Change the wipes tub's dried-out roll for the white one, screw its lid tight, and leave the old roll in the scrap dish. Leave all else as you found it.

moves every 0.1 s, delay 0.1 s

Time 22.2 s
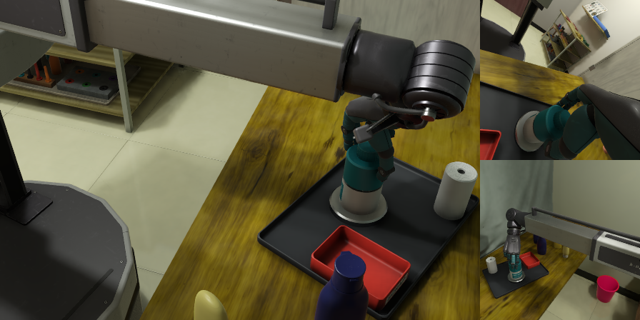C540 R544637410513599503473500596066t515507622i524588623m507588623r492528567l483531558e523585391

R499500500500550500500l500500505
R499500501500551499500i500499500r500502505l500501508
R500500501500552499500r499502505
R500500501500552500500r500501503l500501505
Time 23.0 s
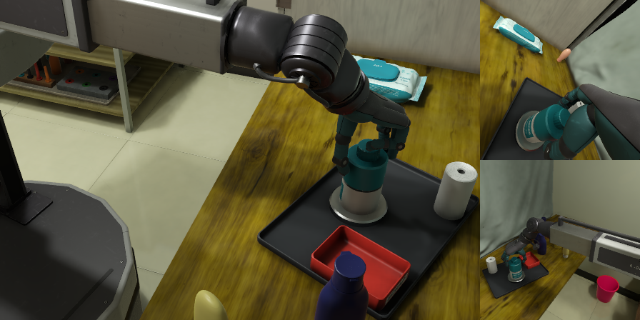C540 R544637410503599488594501533067t515506622i524589623m507589623r492531578l482532569e493585413

R501500500499552500500
R501500500498551500500
R501500499498551500500
R502499498499552500500
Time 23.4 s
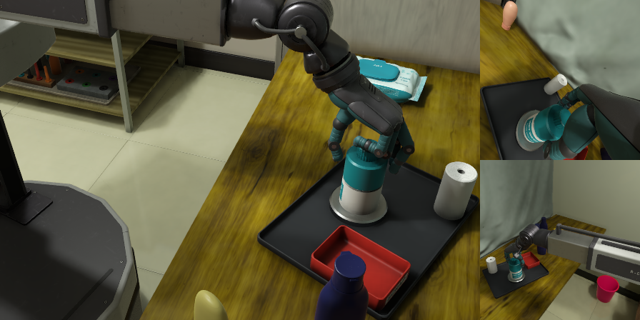C540 R544637411494599489591501458067t515506622i524589623m507589623r491531578l482532570e497585430

R502499498499552500500
R501499498498552501500
R501499498499552502500
R501499498499550502500
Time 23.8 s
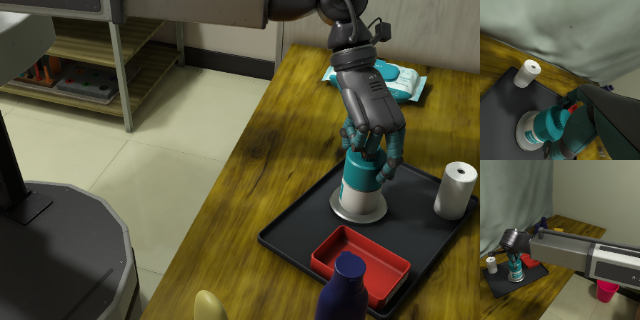C540 R544637410488599496536500407067t515506622i524589623m507589623r491531578l482532570e514585439

R500500498499542501500
R500500499500531501500
R500499499500517502500
R500499499500506502500
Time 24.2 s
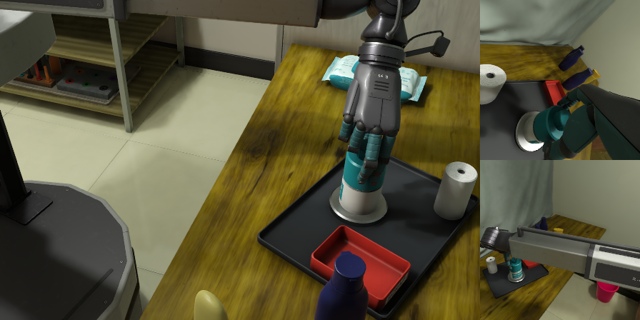C540 R545637410487599503482500402067t515506622i524589623m507589623r491531578l482532570e528585438

hold
R500500499500500500500
R500500499
Rt500502500i500497500m500499500
Rt500505500i500493500m500495500
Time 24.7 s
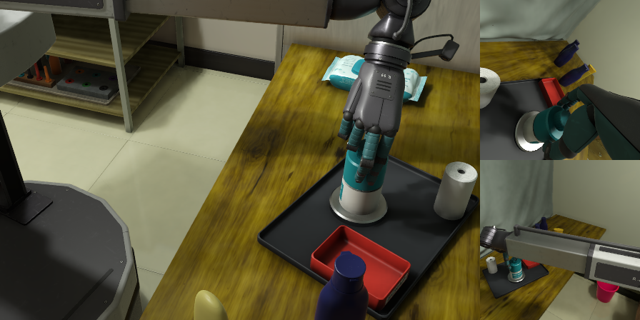C540 R545637410486599503480500402067t515507622i524588623m507589623r491531578l482532570e528585438

R500499500500499500500t500508500i500491500m500492500
R500499500500498500500t500511500i500490500m500489500
R500500499500496500500t500498500i500499500m500489500
R500500499500487500500t500504499i500495500m500497499r500500498
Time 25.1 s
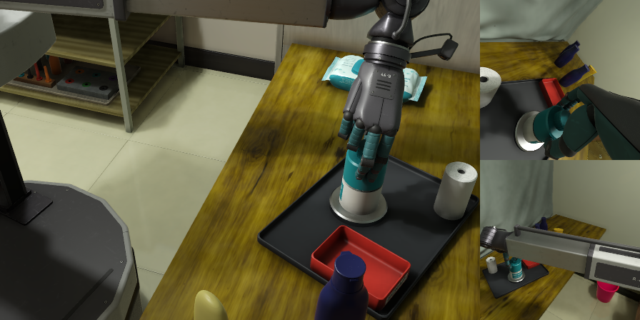C540 R545637410486599502483500402057t515510623i524582623m507582624r491531578l482532570e527585438

R500500500500476500500t501514498i499492500m499495498r500499496l501499497
R500500501500463500500t501523496i499488499m499492497l501499496
R499500501501453500500t501521497r500499496l502499496
R498499501501448499500t501522496i499485499m500488498r500499496l502500496
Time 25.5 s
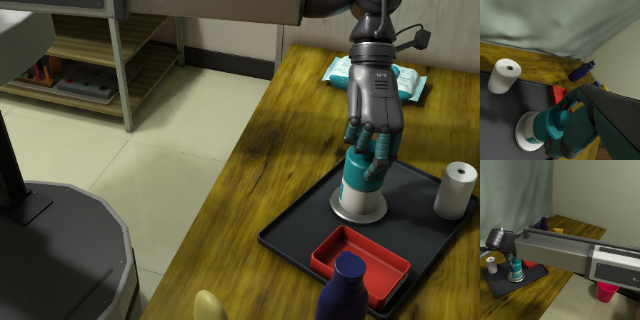C540 R545637411486599496533501406055t515512622i524582623m506582623r492530575l483531566e514585439

R498499500500448499500r500499496l501500496
R498499500500448499500r500499496l501499496
R498499500500447499500r500499496l500499496
R498499500501447499500r500499496l501500496
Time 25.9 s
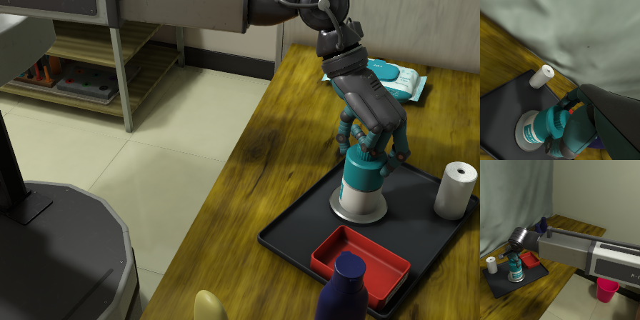C540 R544637411493599487590501456055t516512622i524582623m506582623r492529571l484530561e496585430

R498499500501448499500
R498499499501448499500r500499496l500500498
R498499498501448499500
R498499498501447499500r500500496l500500499
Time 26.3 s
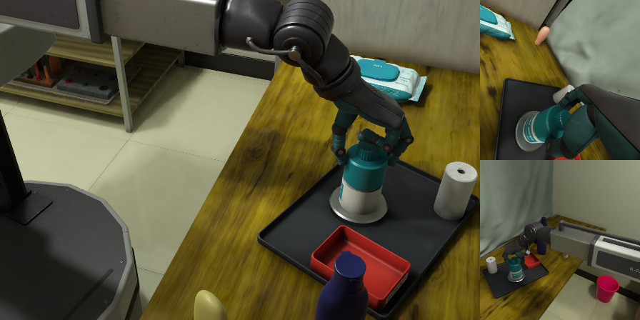C540 R544637411503599486595501531055t515512622i524582623m506582623r492528567l483530558e493585413

R499499498501447499500
R499498498501447500500
R499498498501447500500
R499498497501448500500r500500497
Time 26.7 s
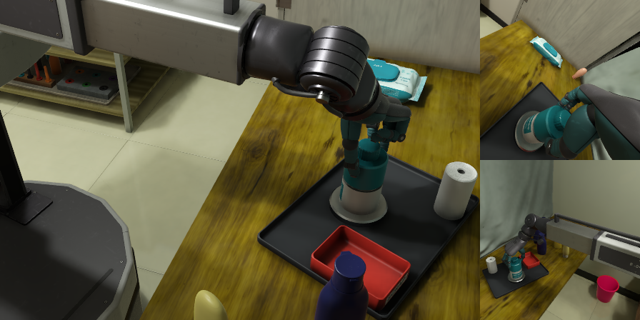C540 R544637411513599493546501589055t515512622i524582623m506582623r492528565l483531557e505585397

R500498497501448500500
R500498497501447501500
R500498497500449501500
R501498498500457501500
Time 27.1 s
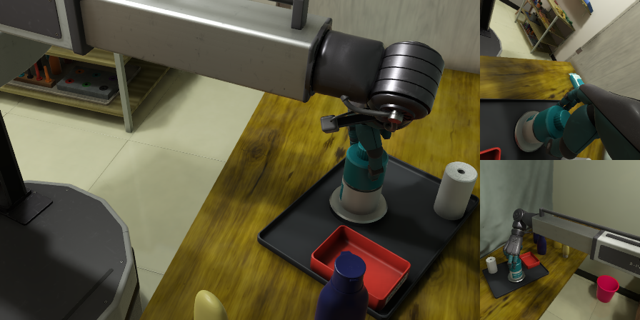C540 R544637411514599503471501596055t515512622i524582623m506582623r492528564l483531556e524585391

R501498498501468501500
R500497498501482501500
R500496499
hold
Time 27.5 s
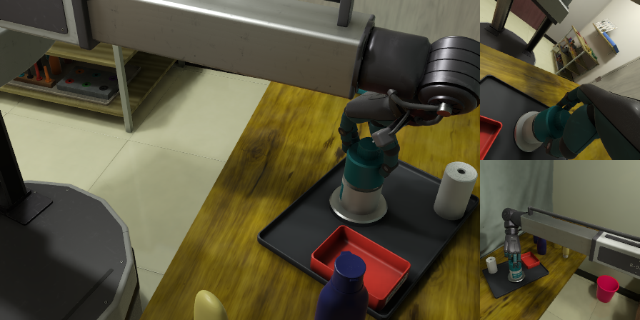C540 R544636410512599508444500583055t515512622i524581623m506582623r492528564l483531556e533584393

hold
hold
R500491499500503500500
R499482499500506500500
R499474499500508500500
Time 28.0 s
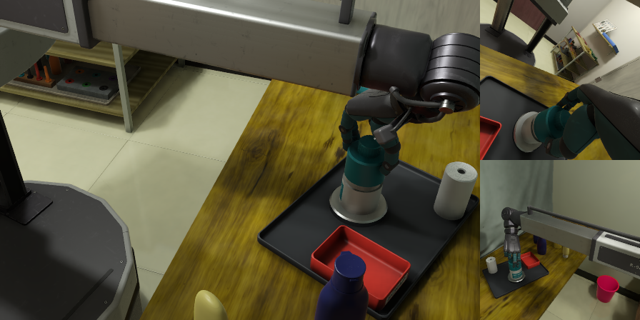C540 R544633410511599508447500585054t515512622i524581623m506582623r492528564l483531556e532581392

R499470499500510500500
R496470497500512500500
R490475494500513500500
R480486488500514500500
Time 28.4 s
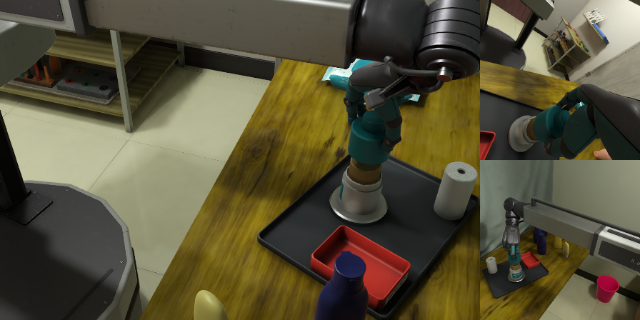C540 R543621410513599505461500592054t515512622i524581623m506582623r492528564l483531556e526570390

R472496482500515500500
R465503477501516500500
R462507475500517500500
R464511477500517500500
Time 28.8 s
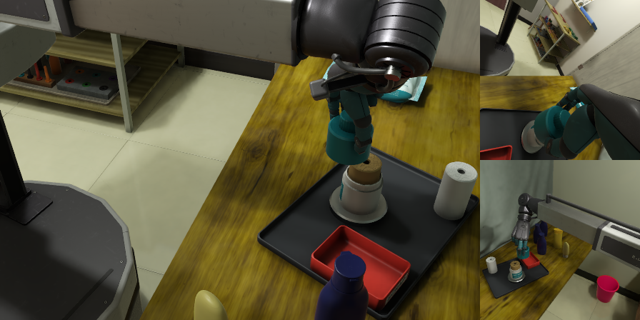C540 R530620401514599503483500599054t515512622i524581623m506582623r492528564l483531556e506571382

R470517481500516500500
R481527487500515500500
R490536493500514500500
R496541497500514500500
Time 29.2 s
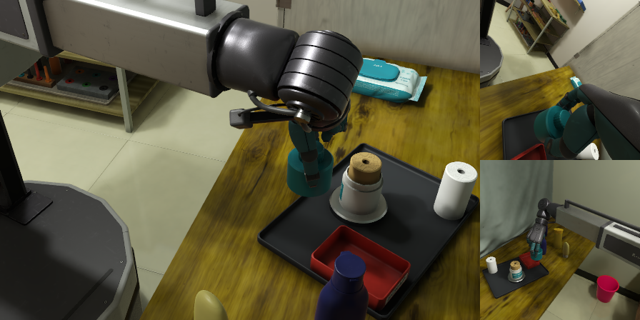C540 R520629394514599499507500600054t515512622i524581623m506582623r492528564l483531556e491581378

R499541499500513500500
R500534500500509500500
R500526500500506500500
R500520500
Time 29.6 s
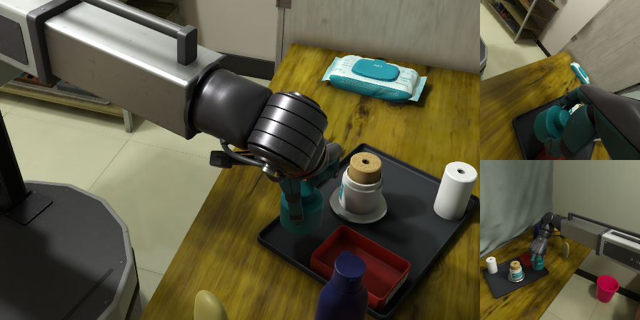C540 R519645394514599497523499597054t515512622i524581623m506582623r492528564l483531556e487594379

R500516500
R500508500
hold
hold
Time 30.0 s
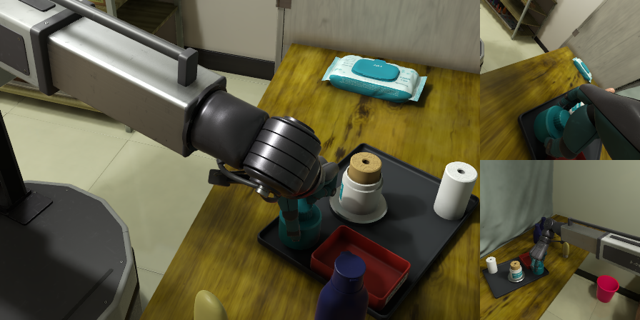C540 R519651394513599497525500597054t515512622i524581623m506582623r492528564l483531556e487597380

Ri497485499m501489498
hold
R500502499t500511499i499493500m501494499r500500499
R500505499t500501500i501500500m499500500r500500501l501500500
R500506499t500499500i501501500m499501500r499500500l500500499
Rr500500499l499500500
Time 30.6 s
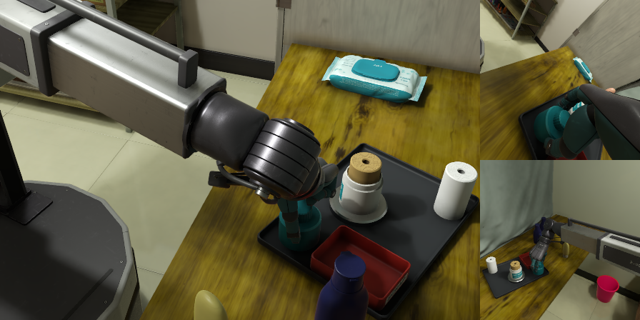C540 R519652394514599497525500597057t515511623i524582623m506583623r492528565l483531556e487599380

Rt500499500i500501500m500501500r500500499l500500501
Ri500501500l500500501
R500497500t500495500i500505500m500505500r500500501
R500492500t500493500i499508500m501508500r500501506l500499505
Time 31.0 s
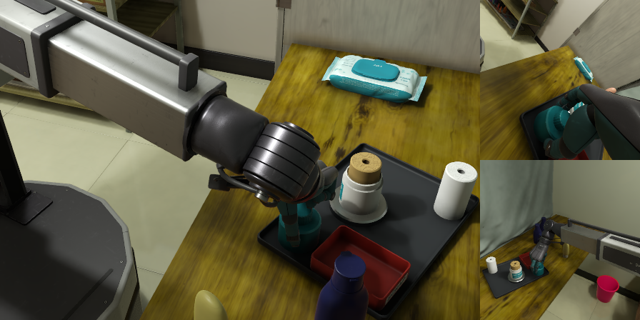C540 R519653394514599497525500597060t515509623i525584623m506584623r492528565l483531556e487598380

R500485500t500494499i499507499l500500509
R500479499r499503507
R502472501499500498500r499502507l500502508
R506464504498500494500r499502506
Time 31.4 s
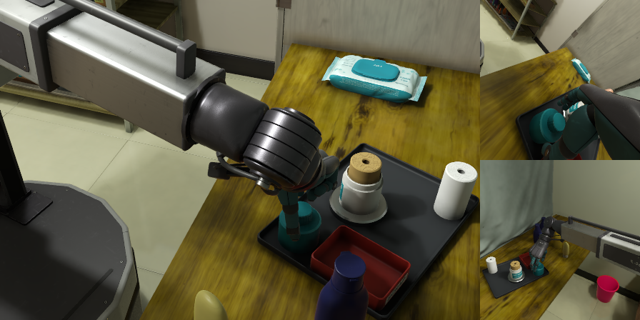C540 R519645394514599497525500597074t515503622i524591622m506591623r492530572l482530564e487591380

R511462508497500490500l500502505
R515469512497500487500r500500502
R521479515496500484500
R526488518496500483500l500500502
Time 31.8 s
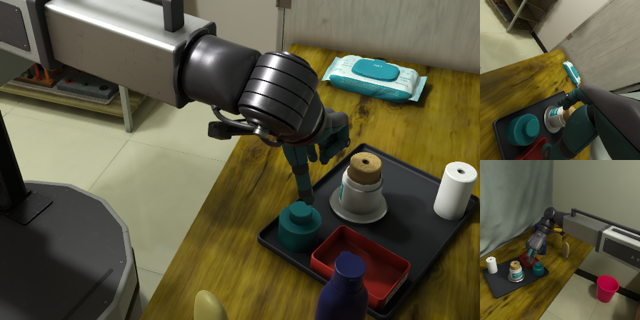C540 R525631398530595492525500597074t515503622i524592622m506592623r491531578l482532569e484581387

R530496521496499483500
R531501522496499484500l500500501
R528503520496500486500
R521503514497500489500
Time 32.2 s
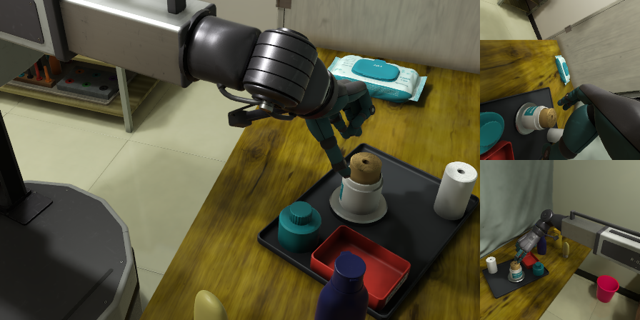C540 R538629407551585487524500597074t515503622i524592622m506592623r491531579l482532570e486583397

R513502508498500493500
R506501503500500496500
hold
hold
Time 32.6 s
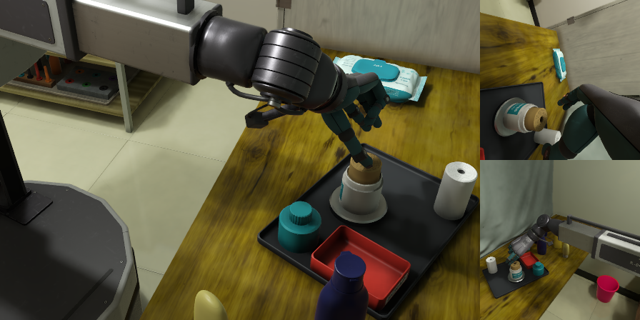C540 R543629411559580486524500597074t515503622i524592622m506592623r491531579l482532570e487585399

R499506499t500501501i500498501m500499500
R498512499t500505501i500495501m500495500
R498518499t500508501i500492501m500492500
R499520500t500510500i500490500m500489500
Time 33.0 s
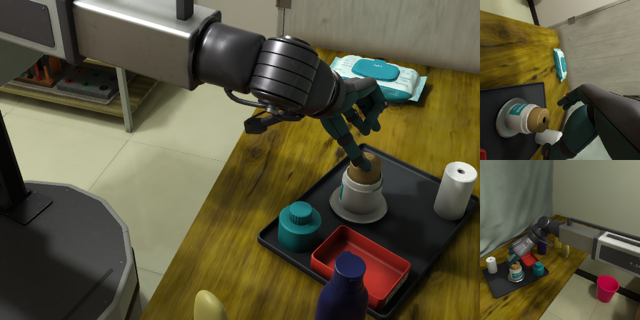C540 R543632411559580486524500597069t515505622i524588623m506589623r491531579l482532570e486589399

R499517500t500509500i500492500m500495500
R500511499i500499500m500495500
R500506499t500504500i500499500
Rt500499500i500499500
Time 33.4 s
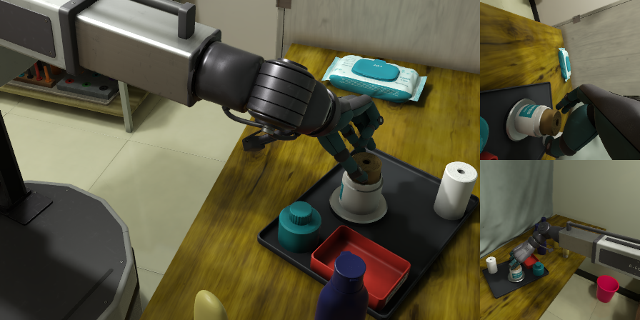C540 R543639411559580486524500597051t515515623i524581623m506581623r491531579l482532570e486594399

Rt500500499i500499500
Rt500498500i500503500m500499500
Rt501505499i500500499m500495499r500500498l501500499
R501500499t500502500m500496500r500500499l500501500
R502500500500499500500t500505500i500495500m500494500l500500501
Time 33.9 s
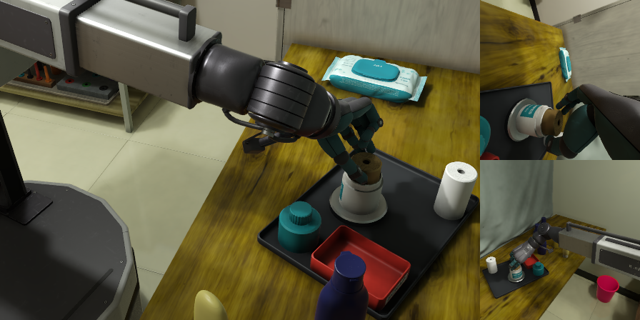C540 R543639411559580486524500597047t515516622i524581623m506577623r491531578l482532570e486594399

R501500500500498500500t500507500i500493500m500501500
Rt500498500i500491501m500501500
R500500499500499500500i500490500
R500499499500499500500t500503499i500499500m500495499l501500500
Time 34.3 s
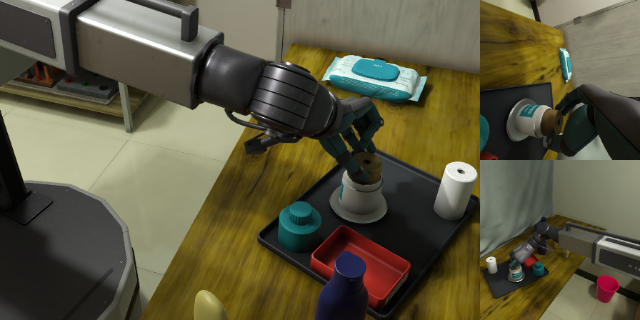C540 R543639411559580487522500598044t515517622i524574623m506577623r491531578l481532571e487594399

R500491499500499500500t501511498i499497499m500492499r500499497l501500497
R500482498t501518497i499494499m500490498r500499496l502499496
R500471499t501516497i499491499r500499496
R500462499t501517496i499489498m500490497r500499496l502500496
